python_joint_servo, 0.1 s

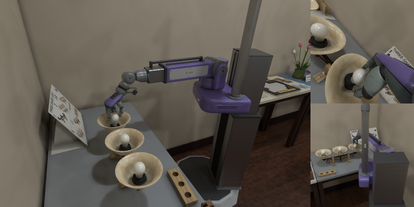R joints -20 89 73 11 -54 -20, 649 268 193, 0 -1 -100, 80 59 -1, 30, tips 15 13 122, 15 82 123, 6 35 85, -9 30 77, -18 32 69. Torso joints 703. Base. Camera 447 1177 726, -2 -90 -44, -100 2 1
arm.servo_j([-0.354, 1.556, 0.073, 0.195, -0.947, -0.348])
arm.gripper.move(0.030)
arm.move_thumb(0.015, 0.013, 0.122)
arm.move_index(0.015, 0.082, 0.123)
arm.move_middle(0.006, 0.035, 0.085)
arm.move_ring(-0.009, 0.030, 0.077)
arm.move_little(-0.018, 0.032, 0.069)
torso.move(0.703)
base.move(0.000, 0.000, 0.000)

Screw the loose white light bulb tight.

arm.servo_j([-0.276, 1.556, 0.108, 0.522, -1.156, -0.972])
arm.gripper.move(0.031)
arm.move_middle(0.006, 0.036, 0.087)
arm.move_ring(-0.009, 0.031, 0.078)
arm.move_little(-0.018, 0.032, 0.071)
